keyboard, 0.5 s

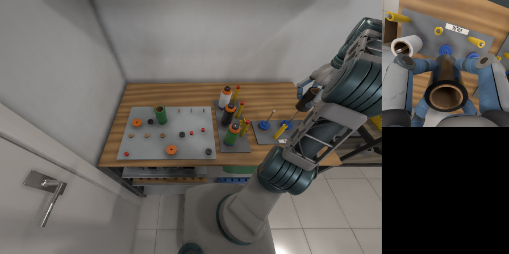R 515 464 474, 0 100 0, -88 0 47, 52, tips 0 -35 157, 36 0 157, 0 36 157, -34 0 158. Base. Head 2 55. Camera 686, 0 82 57, 100 0 0

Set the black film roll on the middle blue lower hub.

> a1 f76 w1 x15
